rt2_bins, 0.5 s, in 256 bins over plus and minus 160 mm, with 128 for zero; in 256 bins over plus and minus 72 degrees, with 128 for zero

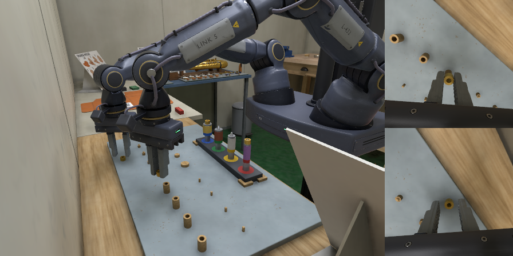R 685 -104 847, 0 0 -100, 87 -50 0, 29. L 632 119 888, 1 0 -100, 56 -83 0, 15. Base. Camera 756 577 1174, -39 -85 -37, -90 43 -3

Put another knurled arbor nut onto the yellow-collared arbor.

0 128 128 128 128 128 128 188 54 111 158 128 128 211 255 128 128 128
